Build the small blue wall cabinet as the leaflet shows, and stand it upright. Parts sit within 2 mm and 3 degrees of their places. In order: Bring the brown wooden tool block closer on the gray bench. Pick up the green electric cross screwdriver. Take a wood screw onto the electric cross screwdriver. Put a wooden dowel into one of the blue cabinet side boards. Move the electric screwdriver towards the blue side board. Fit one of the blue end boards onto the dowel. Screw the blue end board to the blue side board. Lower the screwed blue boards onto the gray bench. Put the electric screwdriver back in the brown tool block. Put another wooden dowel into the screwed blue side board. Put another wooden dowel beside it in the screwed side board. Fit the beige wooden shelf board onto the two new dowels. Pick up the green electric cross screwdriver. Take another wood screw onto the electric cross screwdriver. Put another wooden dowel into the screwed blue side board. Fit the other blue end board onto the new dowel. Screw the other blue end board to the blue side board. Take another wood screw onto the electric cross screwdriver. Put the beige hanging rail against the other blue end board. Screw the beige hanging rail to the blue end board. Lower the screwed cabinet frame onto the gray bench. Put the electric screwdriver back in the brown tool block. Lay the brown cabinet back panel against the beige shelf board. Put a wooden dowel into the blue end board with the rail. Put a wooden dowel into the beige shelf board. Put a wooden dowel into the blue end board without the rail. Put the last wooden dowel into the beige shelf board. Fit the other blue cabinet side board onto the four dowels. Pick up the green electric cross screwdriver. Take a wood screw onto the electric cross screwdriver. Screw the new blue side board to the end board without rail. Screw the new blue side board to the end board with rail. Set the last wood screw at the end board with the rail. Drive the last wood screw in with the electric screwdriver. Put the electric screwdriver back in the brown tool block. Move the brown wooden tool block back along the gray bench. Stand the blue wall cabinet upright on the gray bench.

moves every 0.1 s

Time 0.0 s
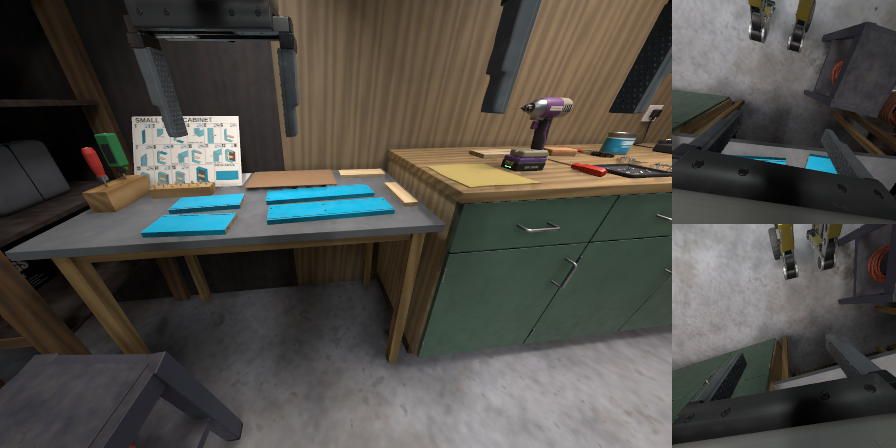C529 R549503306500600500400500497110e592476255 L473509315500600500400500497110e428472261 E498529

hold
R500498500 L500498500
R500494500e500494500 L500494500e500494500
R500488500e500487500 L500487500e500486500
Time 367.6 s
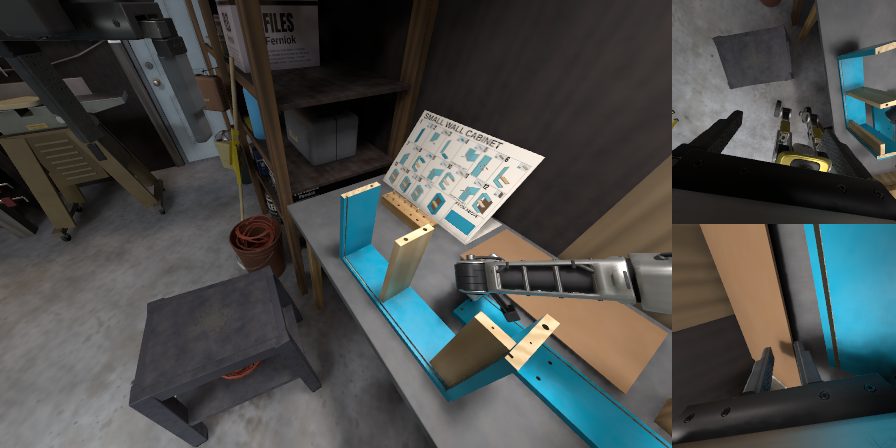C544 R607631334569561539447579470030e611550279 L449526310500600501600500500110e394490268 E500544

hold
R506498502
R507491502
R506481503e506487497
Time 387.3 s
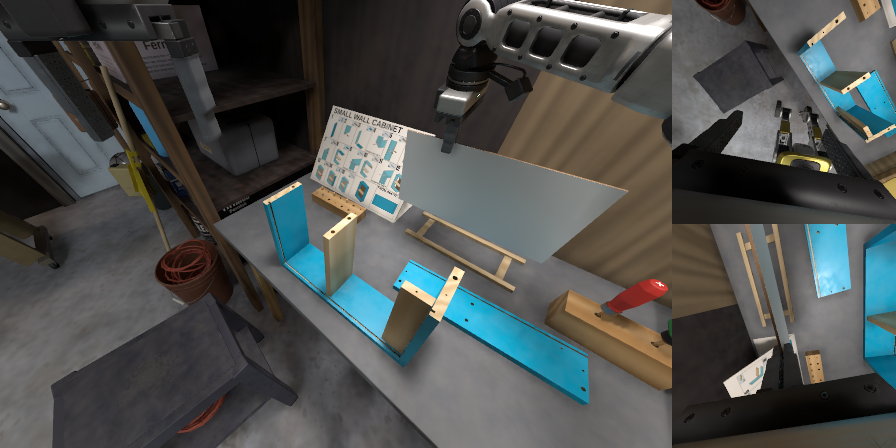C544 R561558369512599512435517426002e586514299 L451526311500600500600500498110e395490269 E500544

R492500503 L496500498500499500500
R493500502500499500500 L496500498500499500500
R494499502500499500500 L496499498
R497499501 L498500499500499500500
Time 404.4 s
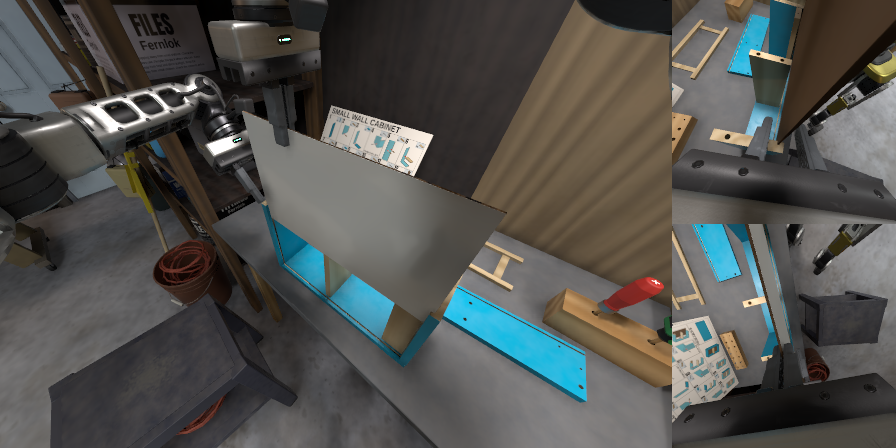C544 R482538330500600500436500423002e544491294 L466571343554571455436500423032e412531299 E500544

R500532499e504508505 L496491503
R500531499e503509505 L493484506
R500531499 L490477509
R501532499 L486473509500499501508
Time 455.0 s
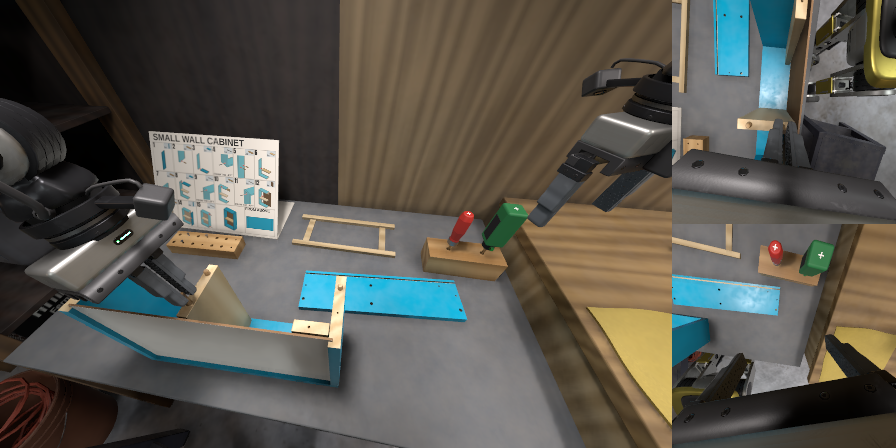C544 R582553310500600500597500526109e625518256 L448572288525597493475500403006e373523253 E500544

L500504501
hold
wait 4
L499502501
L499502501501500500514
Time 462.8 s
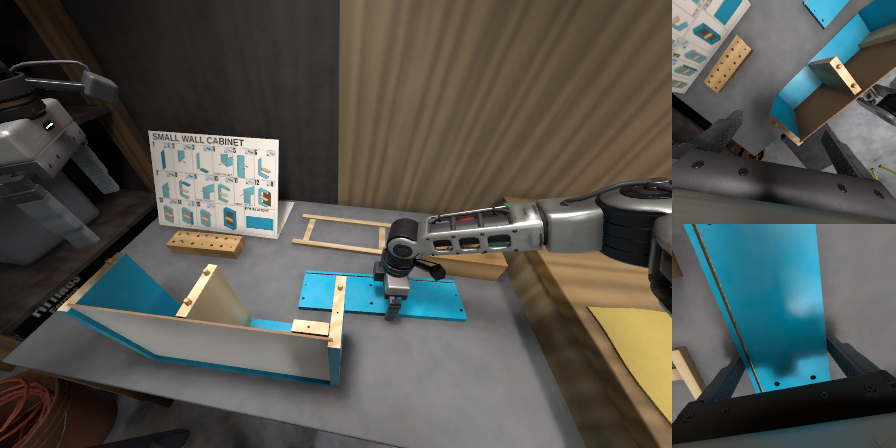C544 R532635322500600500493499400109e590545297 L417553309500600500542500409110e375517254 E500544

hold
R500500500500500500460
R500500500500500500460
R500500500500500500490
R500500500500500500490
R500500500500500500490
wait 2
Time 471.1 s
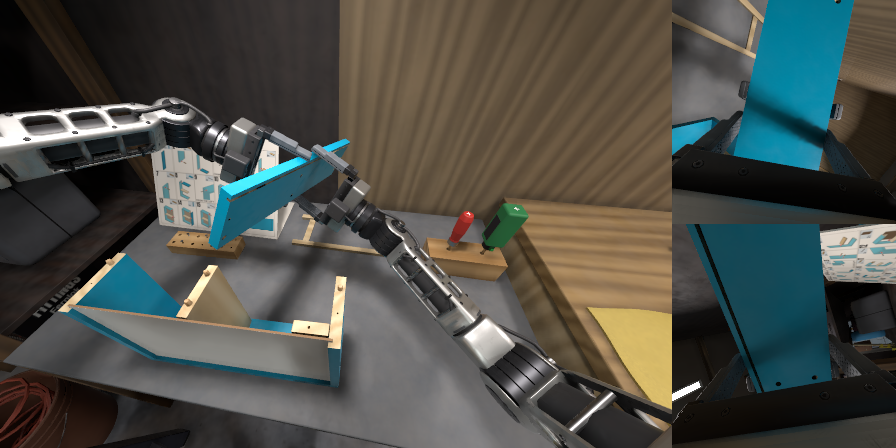C544 R482562352420460545454589497110e566596268 L482562342588547491548412503105e394527287 E500544

hold
hold
R506504496
R517509490
R526514485
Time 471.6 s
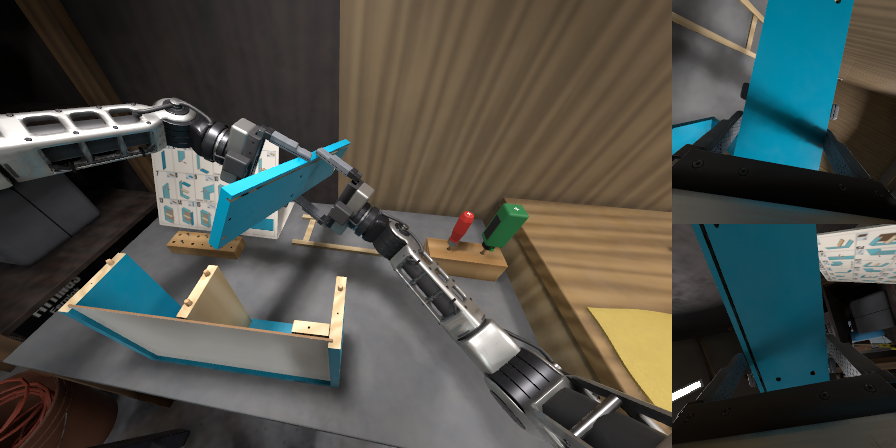C544 R485563350420460545454589497110e569597266 L482562342588547491547412503105e394527287 E500544

R529514484
R521511488
R510506494
hold
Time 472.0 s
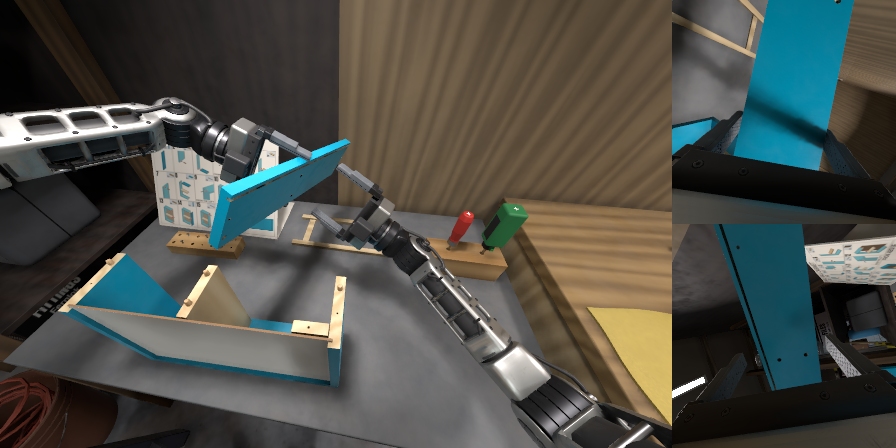C544 R494568345420460545454589497110e574599259 L482562342588547491548412503105e394527287 E500544

hold
hold
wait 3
R502498495497496496500e515494504
R504497488493492490500 Le500495499
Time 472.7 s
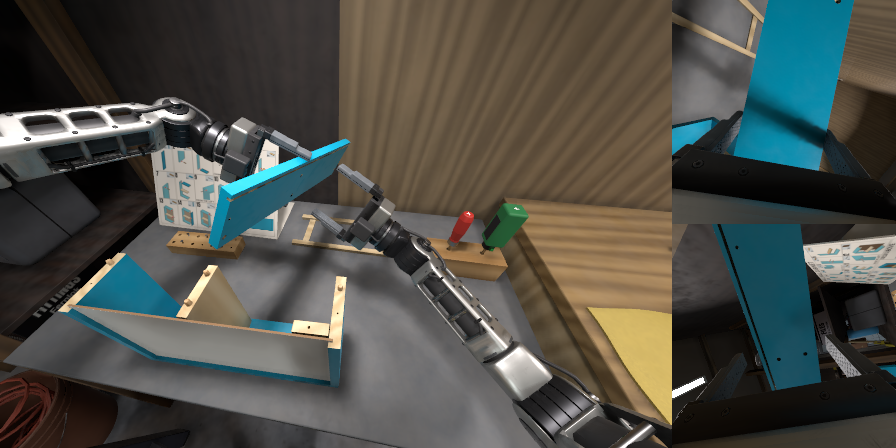C544 R494568344418462544456589495110e577598259 L482562342588547491548412503105e394527287 E500544

R508496481489488484500
R511495474486485479489 L500498498
R514495470484485477500 L496498494502505503500
R516495468483486476478e552421519 L492498489505510507500
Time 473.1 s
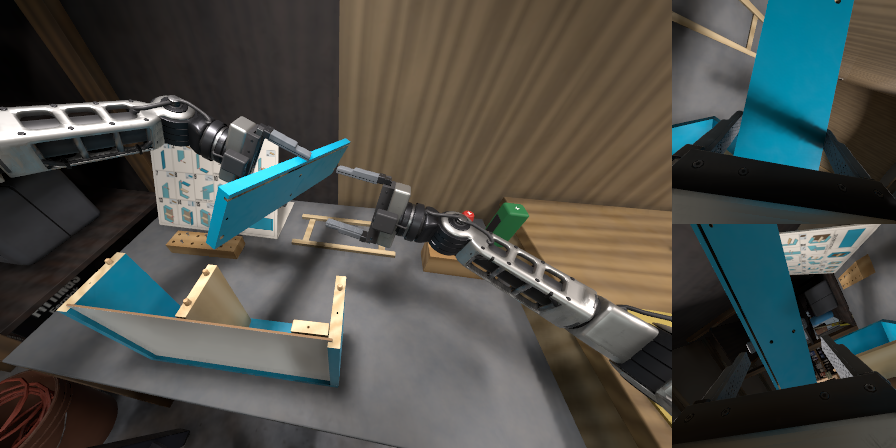C544 R498565334405494530485595471099e604574269 L481561341587549489549413501105e394524287 E500544

R518494467482487476500e537426511 L488497481508516510500
R520493465482487475478e525435506 L484498473511521513500
R521493464482488473500 L481498470513523513500
R521493463483489472478 L479499469515524512500
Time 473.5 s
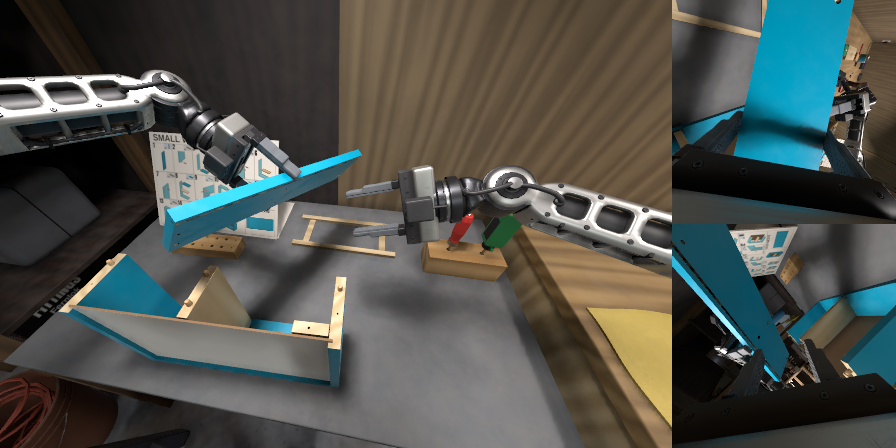C544 R507563320407535510525582448055e617547272 L475561331571566475560425473105e394519286 E500544

R522492463483490472500 L478500468516524511500
R523491464483490472478 L478502468516524510500
R523491464484491471500 L478503468517524509500
R523491465485491470489 L478504468518524507500
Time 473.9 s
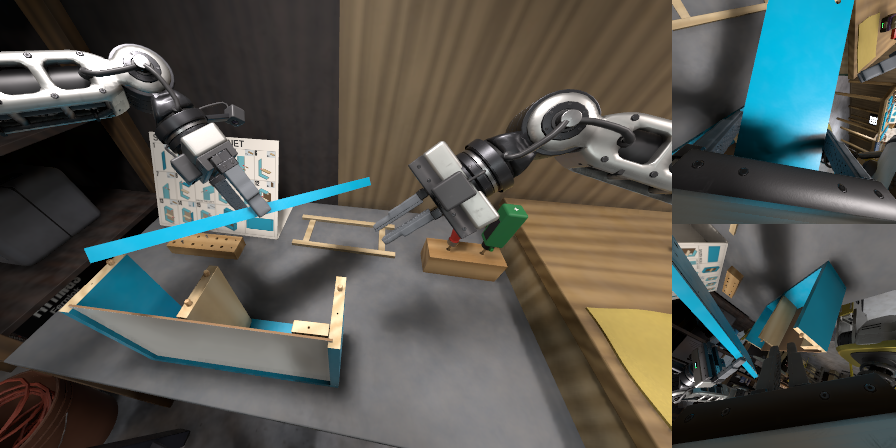C544 R516560307425565489556555438011e617533275 L466562319552580471555442440105e389515280 E500544

R522491467485492470500 L478505469519523504500
R521490470486493471500 L479507470519523503500
R518492476489494475500 L480508471518524502500
R513494483493495481500 L482508472518524500500
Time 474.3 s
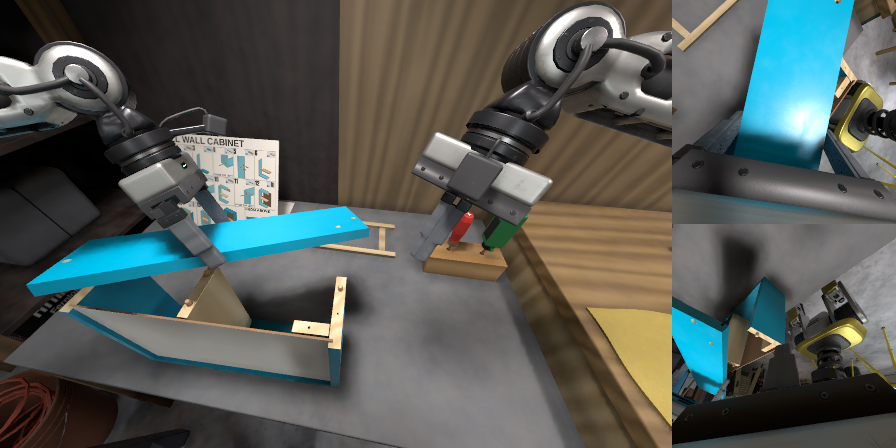C544 R526556292463587467578509438000e611524282 L456566304536591481527470408105e381517268 E500544

R507496491496497490500 L483509474519523498500
R502498496498498496500 L485509476518523496500
L489508481515519496500
L492506487511514497500
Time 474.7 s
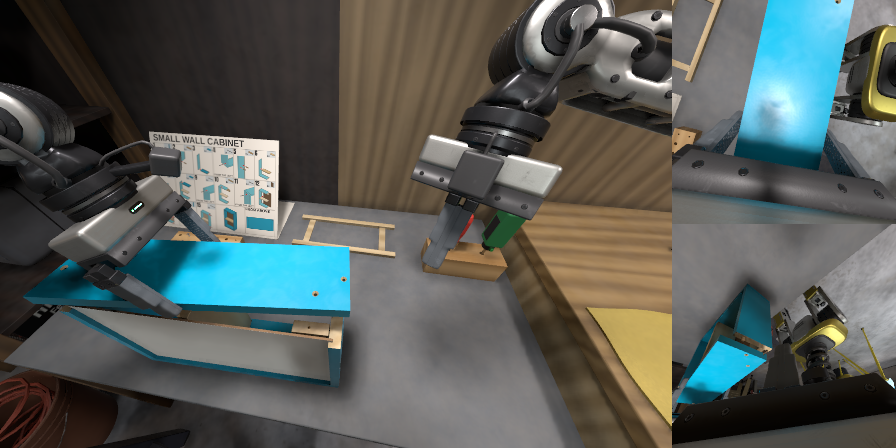C544 R528555290473589462580499440000e609522284 L450570294536593494494496400105e373524253 E500544

L496503493506507498500
hold
hold
hold
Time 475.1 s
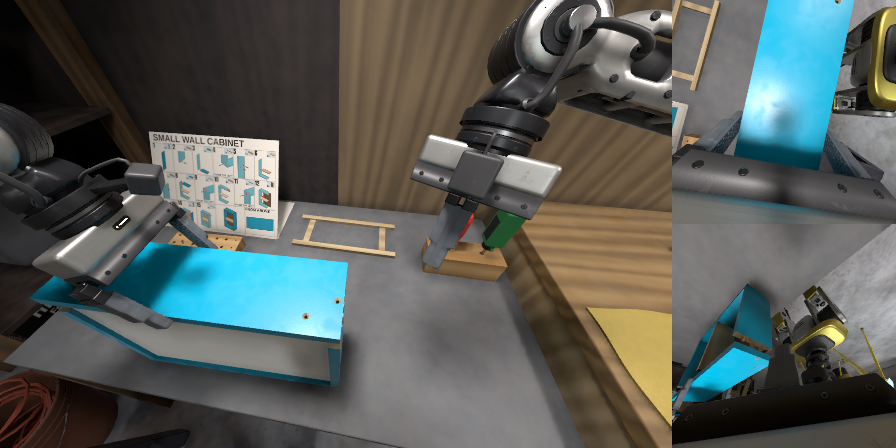C544 R528555290473588462580499440000e608522284 L449571293537593497488501401105e372526249 E500544

hold
hold
hold
L500504500499501499500
L500509501498501499500
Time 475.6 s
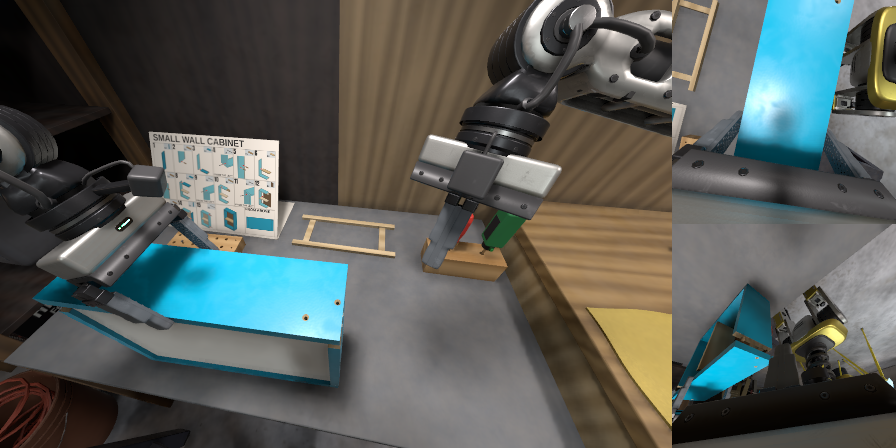C544 R528555290473588462580499440000e608522285 L449573293537593495487500401105e372526250 E500544

L500507501
hold
R500500500
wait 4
L500500500500499500500
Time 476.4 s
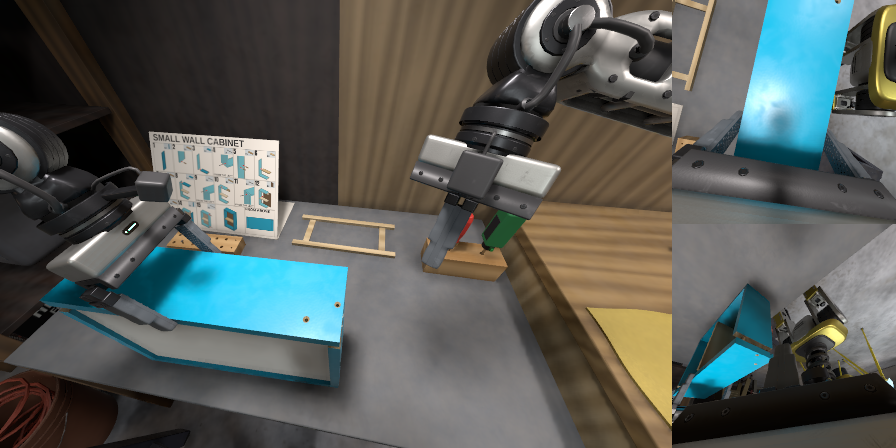C544 R528555290473588462580499440000e608522285 L449574293537593495487499401105e372526250 E500544

L500501501
L500503500
L500505500
L500506500
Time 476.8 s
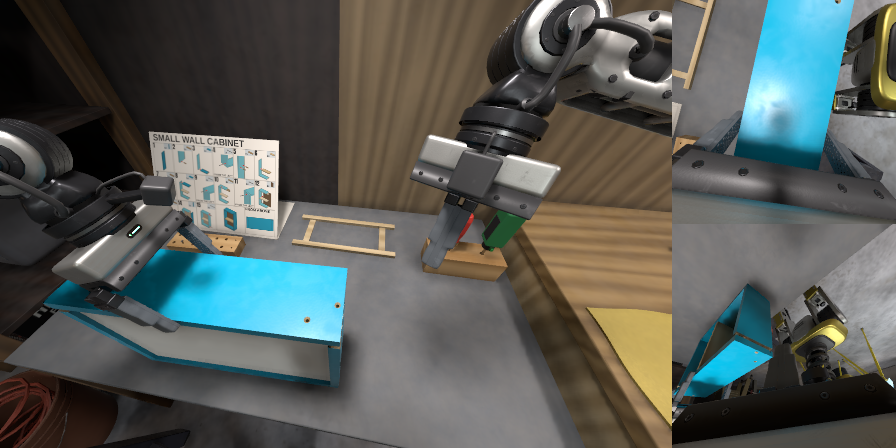C544 R528555290473588462580499440000e608522285 L449575293537593495488499401105e372526250 E500544

L500506500
L501506500
L500507500
hold
hold
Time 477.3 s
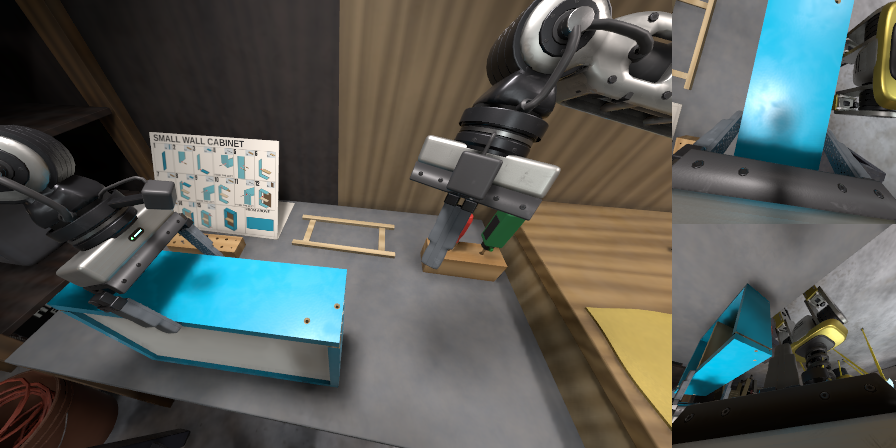C544 R528555290473589462580499440000e608522285 L449576293537593496488500401105e372527250 E500544

hold
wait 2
R488503501 L499503500
R474507501 L499501500499500500510
R457511502 L498500500
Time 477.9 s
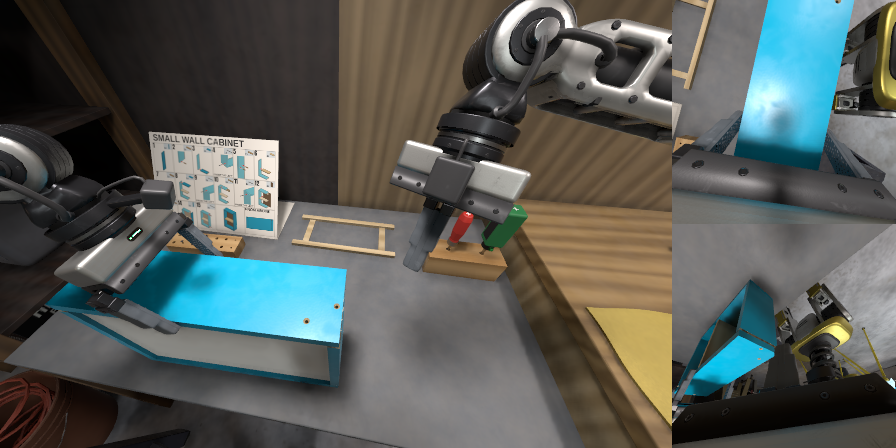C544 R522557290473588462580499440000e604522288 L448576293537593496488500401106e372527250 E500544

R446514502
R441515501e452497530
R440516501
R440516502
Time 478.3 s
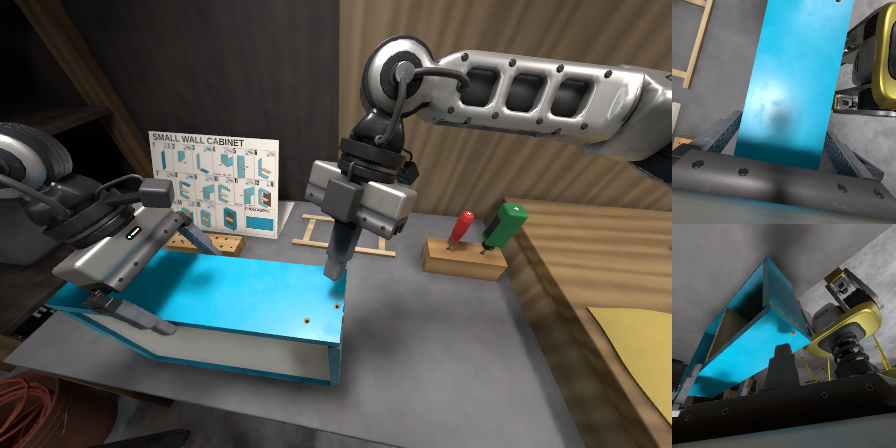C544 R495563291473588462580499440000e584521301 L448576293537593495488500401110e372527250 E500544

R443515501
R453512501
R467509501
R483505501
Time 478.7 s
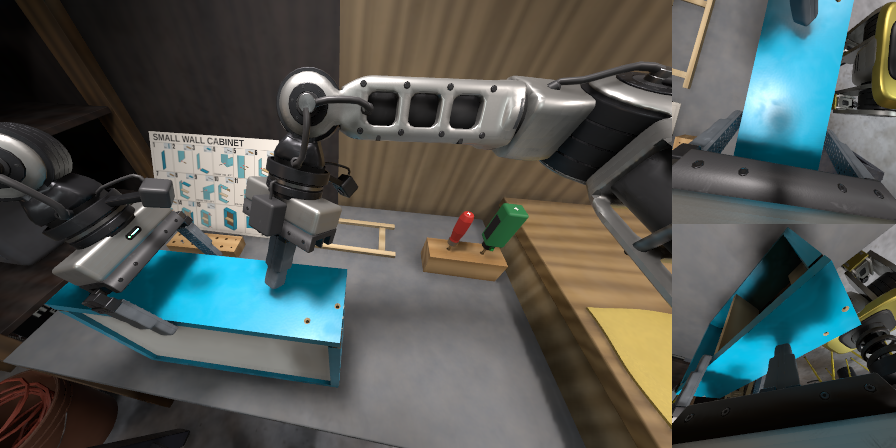C544 R478568291473589462580499440000e566522306 L448576293537593495488499401110e372527250 E500544

hold
hold
L500499500
L500493500
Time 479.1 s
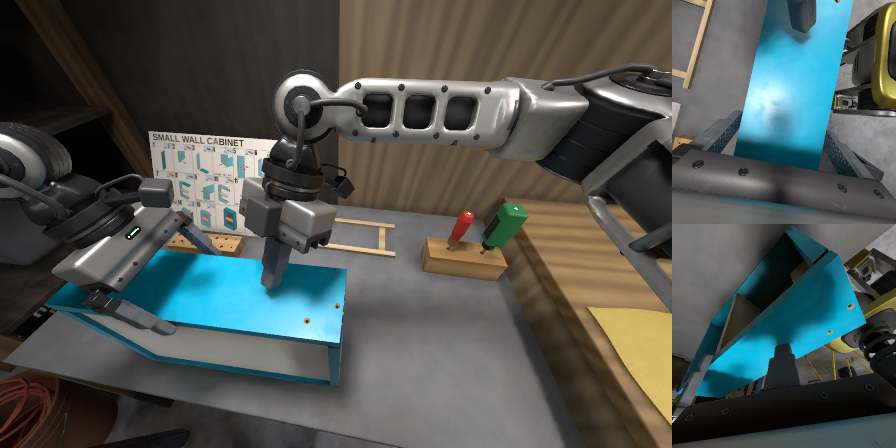C544 R477568291473588462580499440000e564522306 L448576293537593495488499401110e372527250 E500544

L499486500
L492481502
L482481505
L464488509
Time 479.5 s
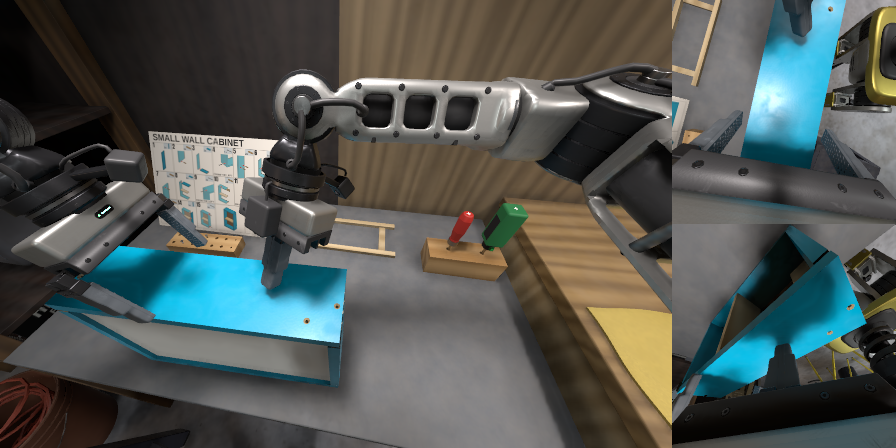C544 R477568291472588462580499440000e564522306 L443568295537593495488500401110e372526247 E500544

R499500500 L451496513500500500466
L454501512
L466502509500500501460
L482502505500500501460
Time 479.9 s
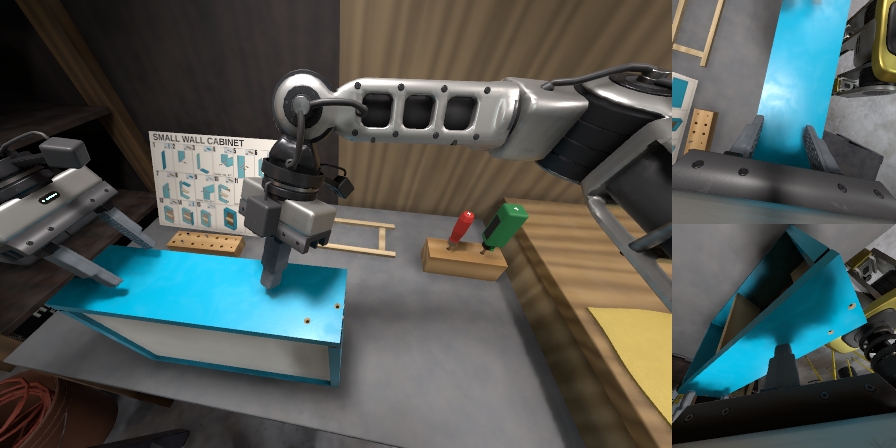C544 R477568291473588462580499440000e564522306 L425568299538593495488499401041e370529240 E500544

L494501501500500501460
L499500500500500500464
L500500500
hold
hold
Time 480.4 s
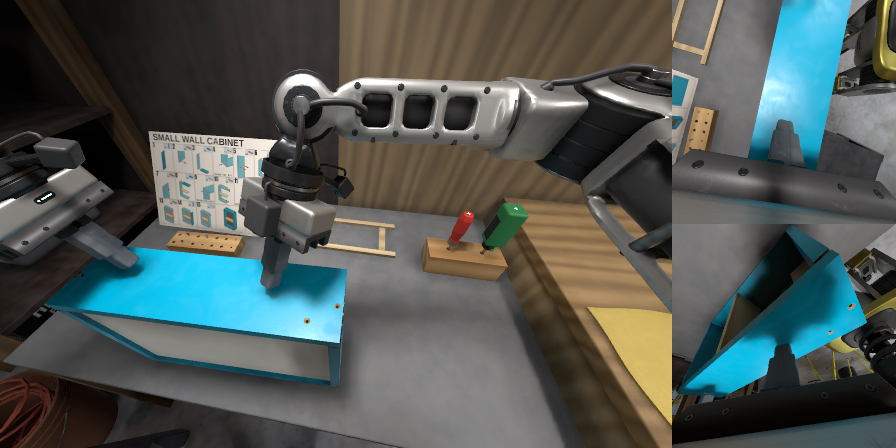C544 R477568291473588462580499440000e564522306 L425568299538593495488499401000e370530239 E500544

hold
R500503500 L500503500
R500506500 L500506500
R500510500 L500510500
R500512500 L500512500
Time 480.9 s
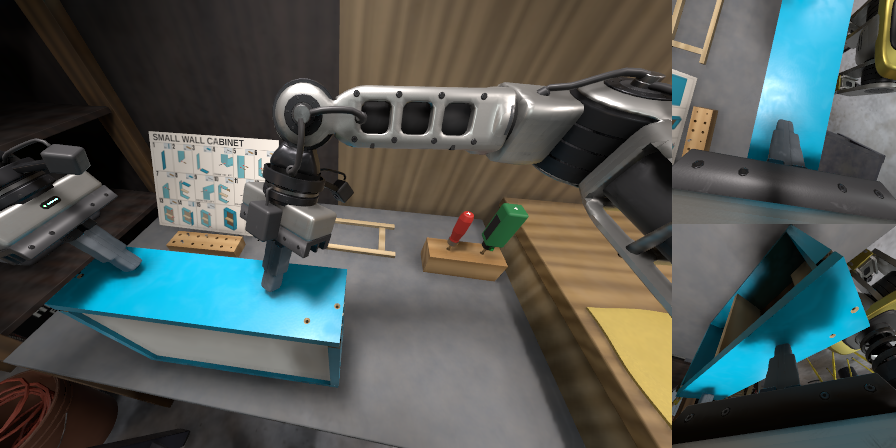C544 R477571291473588462580499440000e564524306 L425570299538593495488500401000e370530239 E500544

R500513500 L500513500
R500516500 L500514500
R500520500 L500518500
R500523500 L500521500
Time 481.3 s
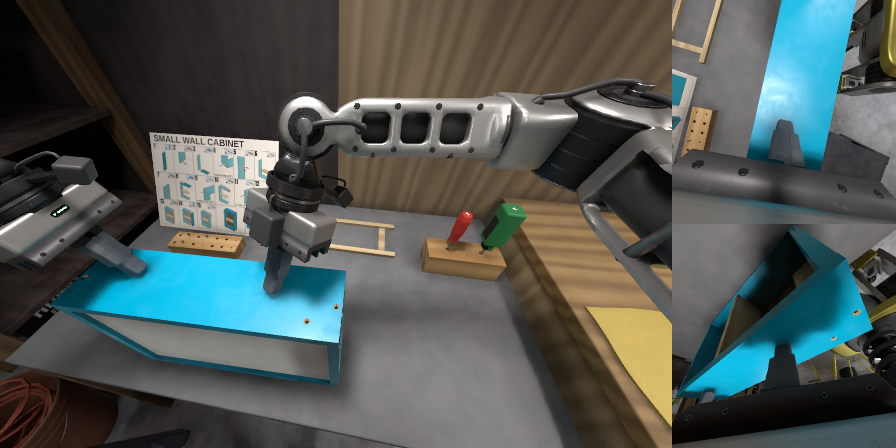C544 R477573292471588463580501440000e564525307 L424573300538593496488501401000e370530239 E500544

R500525500 L500522500
R500527500 L500524501
L500525501
hold
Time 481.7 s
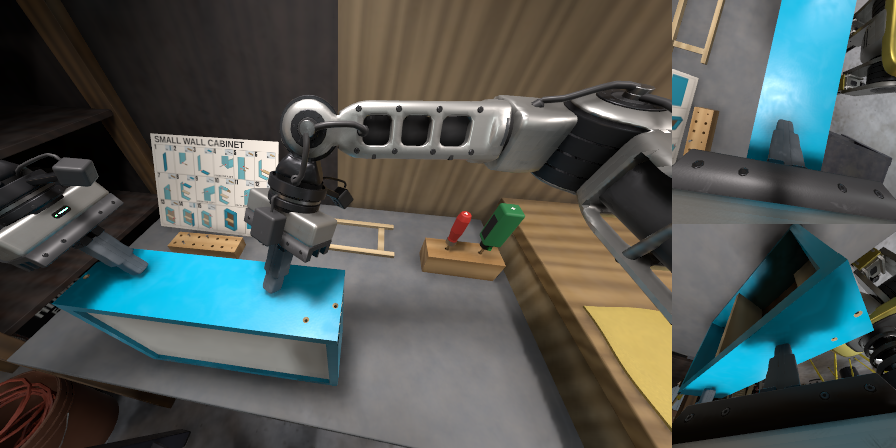C544 R476573293469588463580503440000e564526308 L424573301538593497488502401000e369531240 E500544

hold
R497502505499500500500 L497503505499500500510
L497503505499500500505
hold
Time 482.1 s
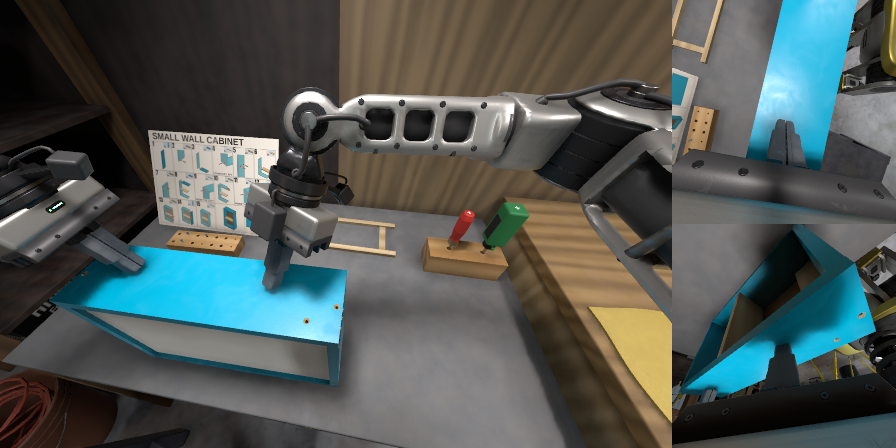C544 R477572293469587462580502440000e565525306 L424572300538592497488501401000e370530238 E500544

hold
hold
R500495498500500499500 L501497500
R501487499500499499512 L501490501500500500508
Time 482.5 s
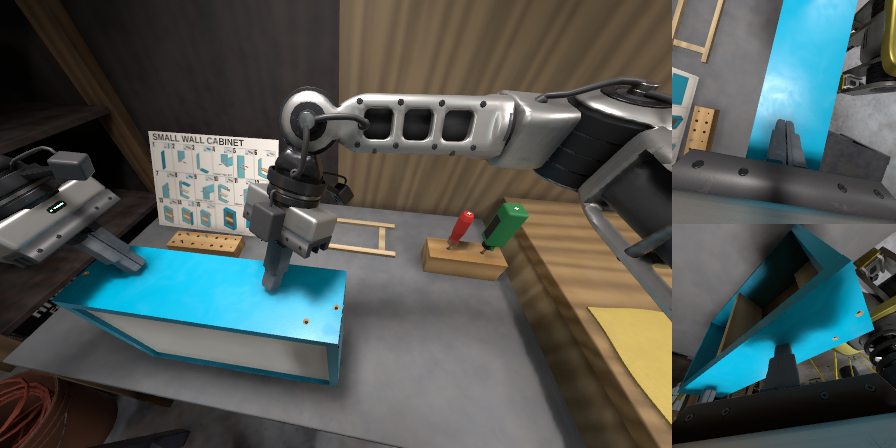C544 R477571292470588462580502440000e565525306 L424572300538593496488501401000e370530238 E500544

R506478503502496499500 L500483506501502501500
R516475508504492498525 L500482514501504502521
R534478514508484495500 L500490531501508505500
R550485519511477493520 L499500547501511508520
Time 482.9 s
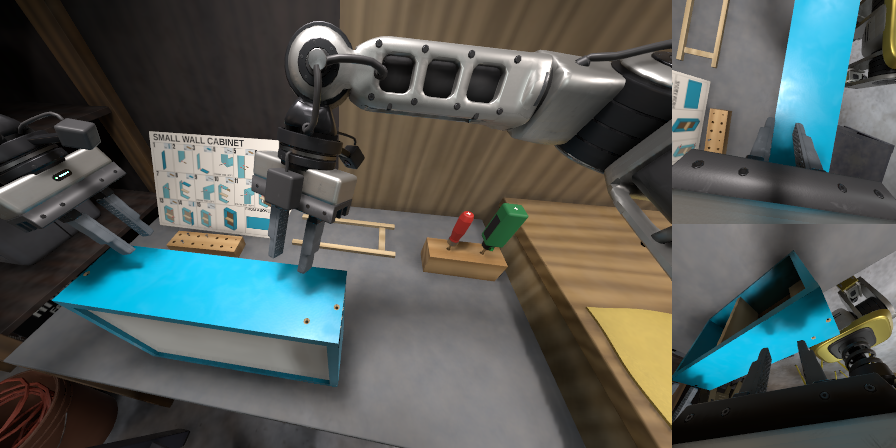C544 R487561297481592466589502455052e568519305 L424566310533594495479502402041e372527247 E500544

R560489520511476494500 L500505557502512509500e519482556
R564491519511477495517 L500507559503513509517
R566492517511479496500 L499507560503513509500
R566493516511480497516 L499508560503512509507
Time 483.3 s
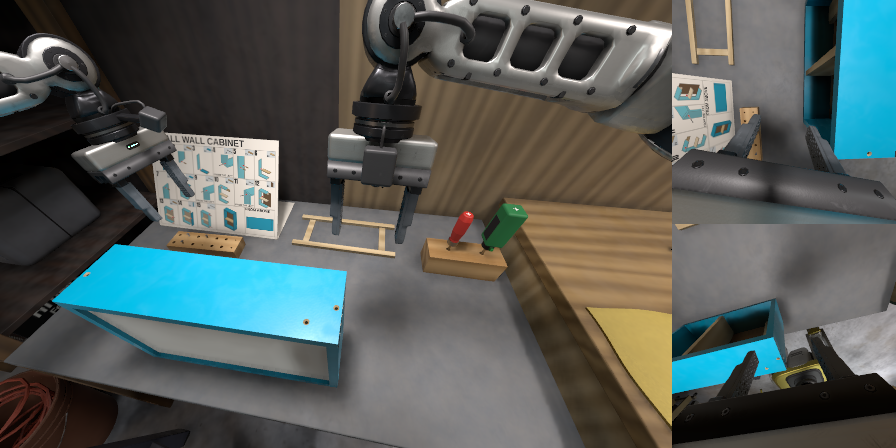C544 R514557304496598478599501486089e583515300 L424569335519598492461500408070e381521271 E500544

R566493515510481498500 L499508561504511509500
R566494514510481498515 L500508561505512508500
R566495513510482499500e547498464 L499507560506513508500
R565495512510482500504e547499458 L499507557506513509500
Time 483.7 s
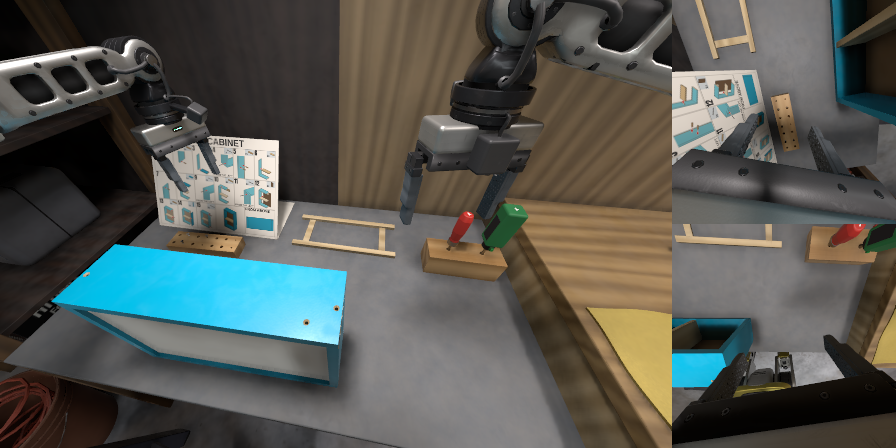C544 R539555310501600491599500510106e603516288 L424571357509600495447500415070e399521290 E500544

R565495509508485500500e543505456 L499505545505510508500
R565497507506490500500 L499504531504507505500
R565499503503495500500 L498502516503504503500
R562500498
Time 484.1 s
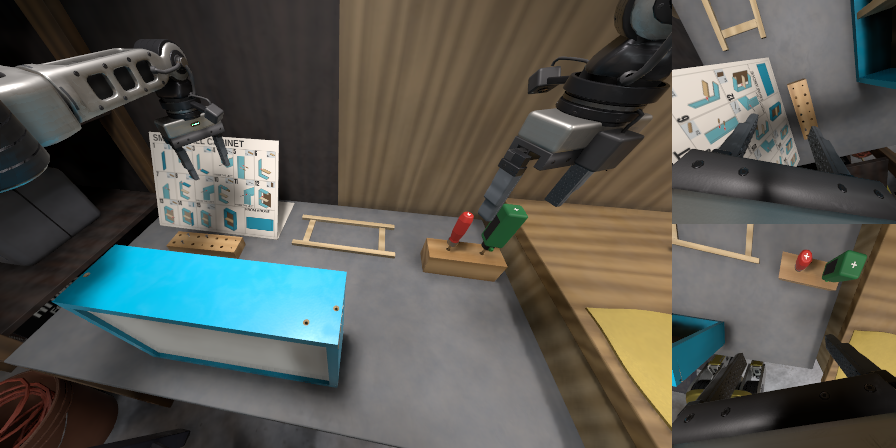C544 R566553313500600500597500526110e619520269 L424573371501600499438500422070e414522300 E500544

R549502493 L499500501
R533504491
R516504493
R505502498
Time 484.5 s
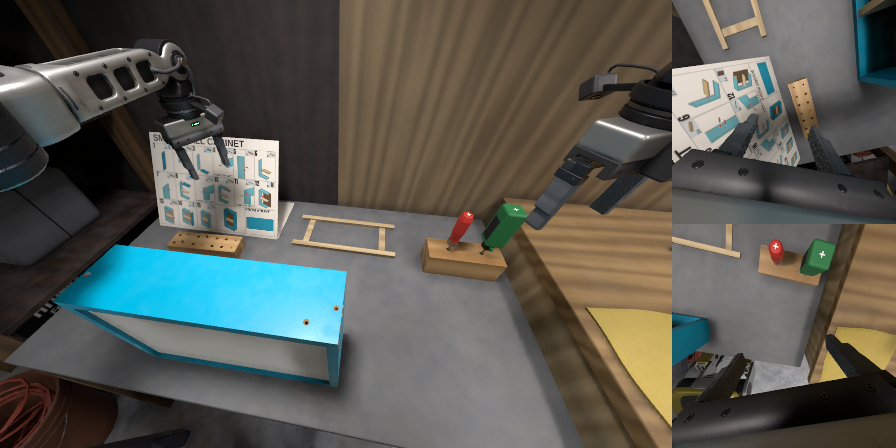C544 R582555310500600500596500526110e625524258 L423573371500600500438500422070e414522300 E500544

hold
hold
R500500500
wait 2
E508500
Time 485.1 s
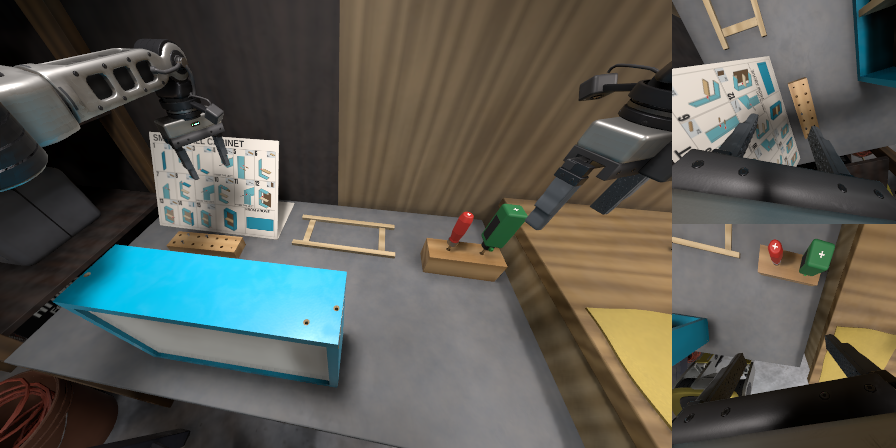C544 R582555310501600500597499526110e625524258 L423573371500600500438500422070e414522300 E500544

E530500
E563500
E597500
E622500
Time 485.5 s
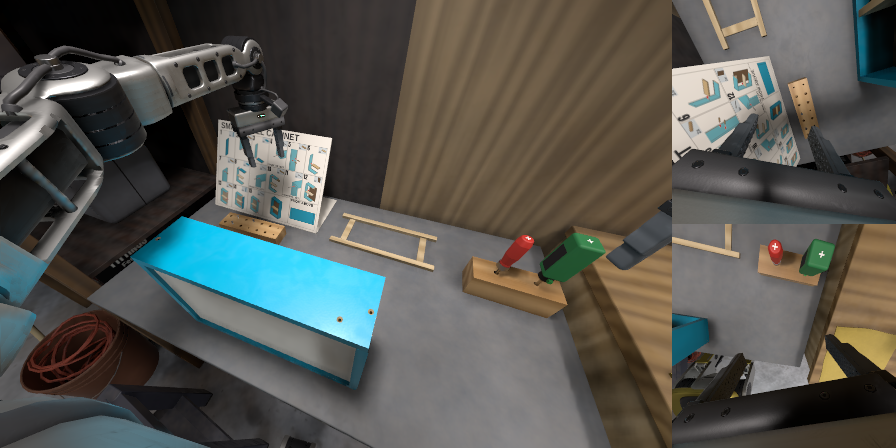C544 R601555284501600500600499499110e628524222 L465573387500600500419500442070e436522320 E516544

E632500
E625499
E603499
E568500
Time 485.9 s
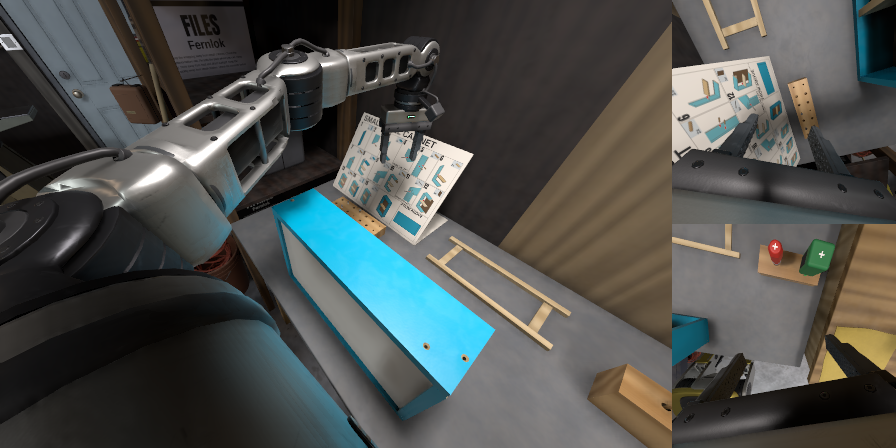C544 R615555228501600500587499450110e608524160 L546573384500600500401500489070e489522340 E545544

hold
hold
hold
hold
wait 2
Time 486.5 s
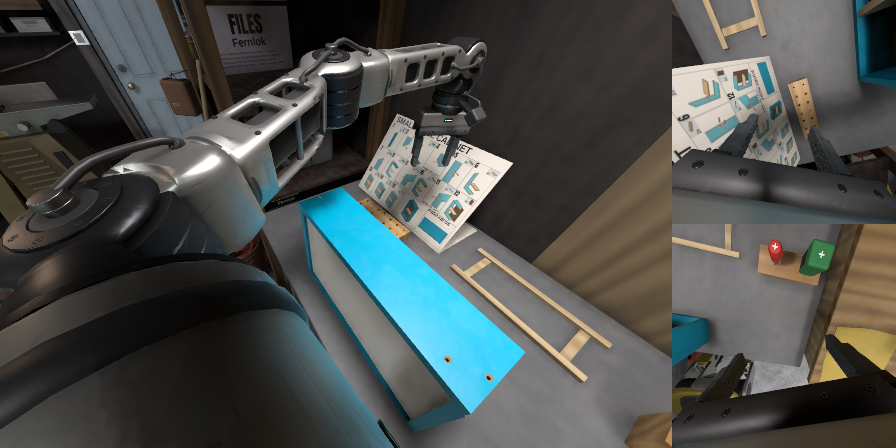C544 R614555219501600499582499443110e602524152 L559573380500600500400500497070e498522341 E550544

hold
B494500500
B481500500
B467500500
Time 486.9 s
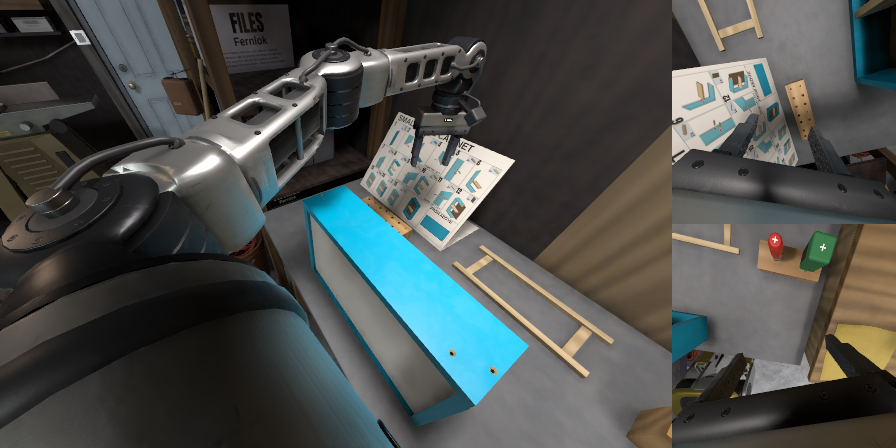C544 R614555219500600499582499443110e603524153 L558574379500600500400500497070e498522341 E550544

B463500500
B470500501
B486500500
B498500495
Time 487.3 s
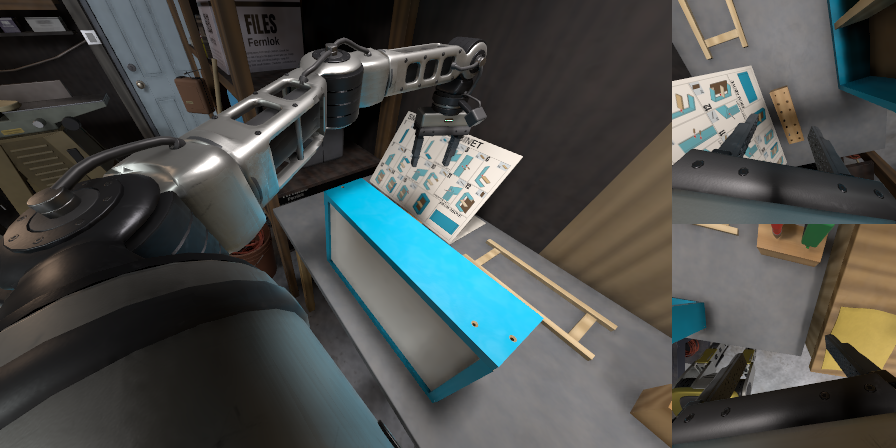C544 R614554219501600500582499443110e602524152 L559573380501600500400501497070e498522341 E550544

B502500487
B501500478
L500499498 B501500469
B500500460
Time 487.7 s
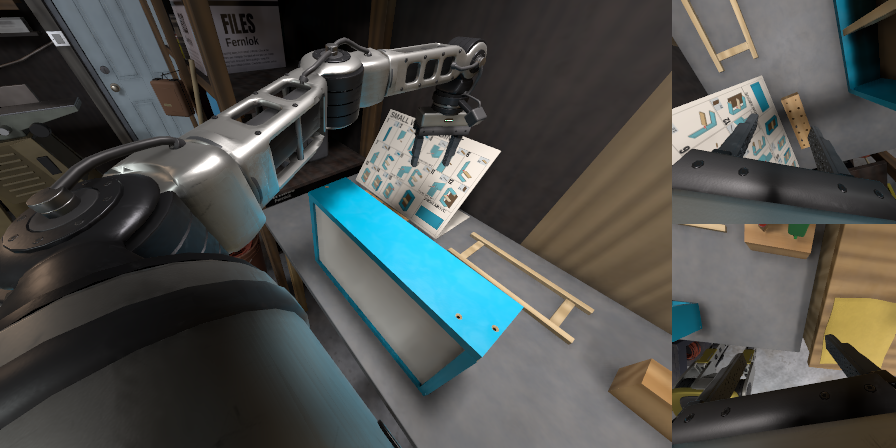C544 R614554219501600500582499443110e603524154 L559573379500600500400500497070e496522341 E550544

B500500452
R500500499 L501500500 B500500444
B500500438
R500500499 L501500499 B499500432
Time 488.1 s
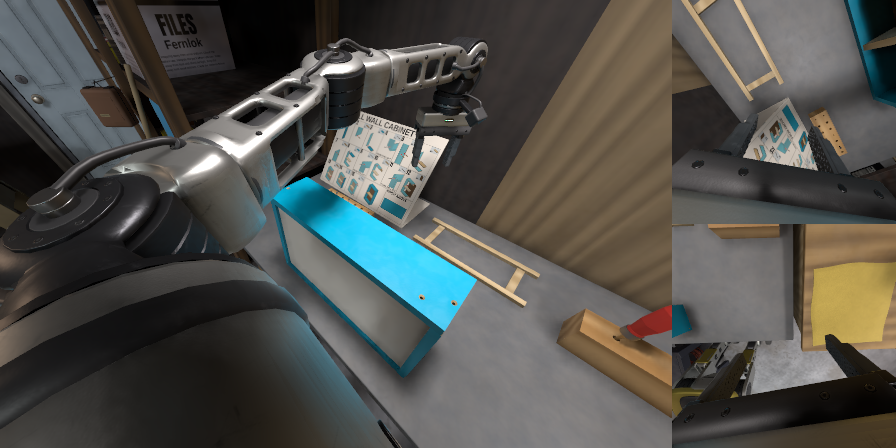C544 R614555218501600499582499443110e604524155 L559573379500600500400500497070e495522341 E550544

B499500427
B500500423
R500500499 B500500420
L501500500 B500500419
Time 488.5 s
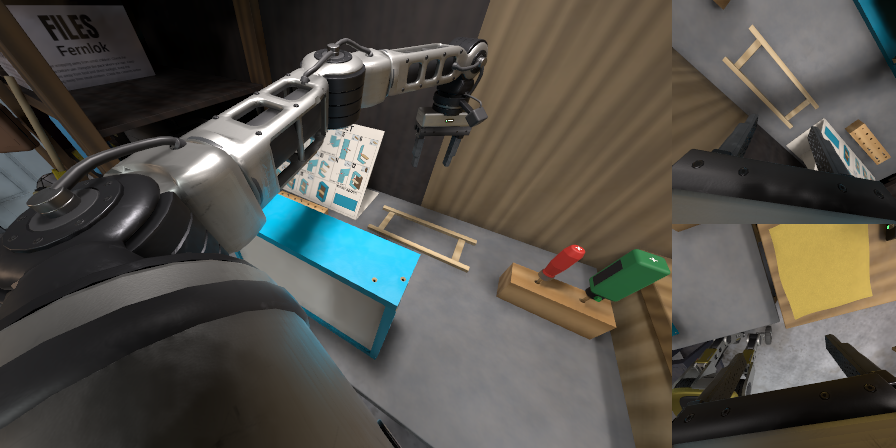C544 R614555218501600500582499443110e602524151 L559573379500600500400500497070e498522340 E550544

B500500418
B500500418
B500500419
B500500421
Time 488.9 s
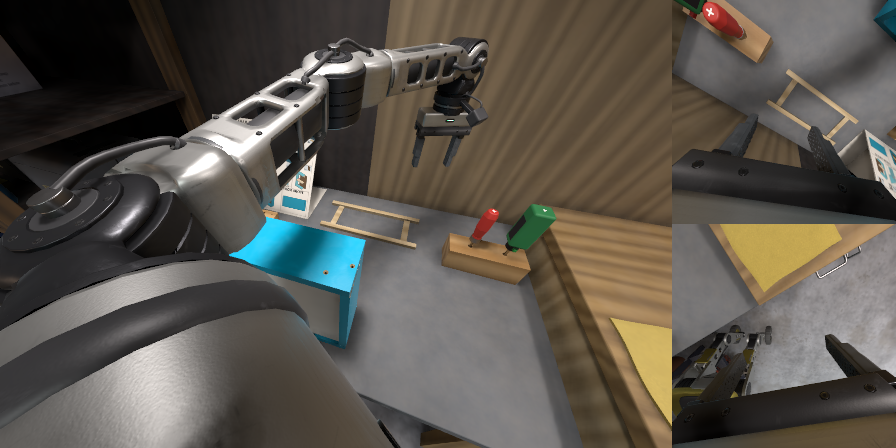C544 R614555218501600500582499443110e604524155 L559573379500600500400500497070e495522341 E550544

B500500425
B500500429
B500500435
L499500501 B500500441
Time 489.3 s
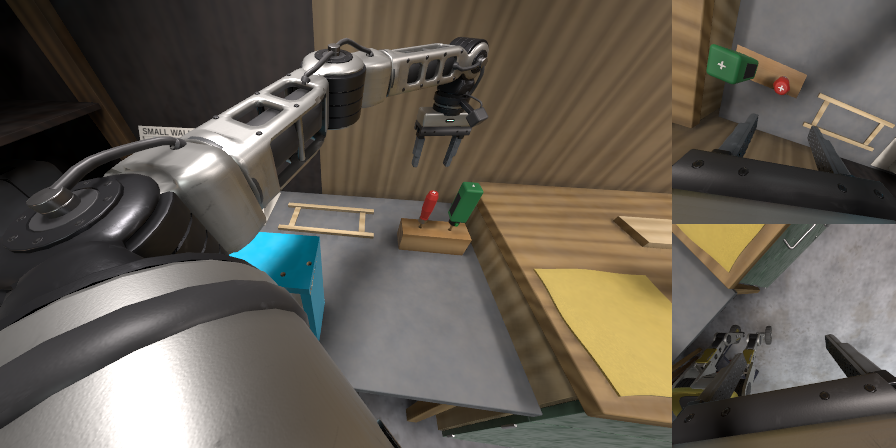C544 R614555218501600500582499443110e603524154 L559573379500600500400500497070e496522341 E550544

R500500501 B500500448
B500500455
B500500464
B500500473
